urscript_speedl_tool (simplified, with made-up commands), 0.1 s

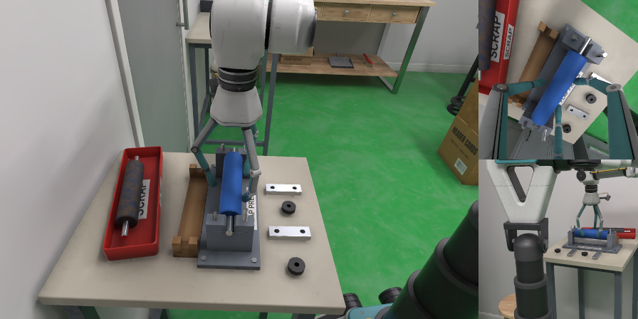R 3 392 442, 0 100 0, 100 0 -2, 70, tips 0 -39 199, 36 21 199, -37 22 199. Camera 468, 2 60 80, 100 -3 0

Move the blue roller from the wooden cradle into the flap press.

speedl(in_tool([-0.004, 0.006, -0.151, -0.03, -0.02, 0.27]), a=5)
rq_move(156)
set_thumb([0.000, 0.000, 0.000])
set_index([0.000, 0.000, 0.000])
set_middle([0.000, 0.000, 0.000])
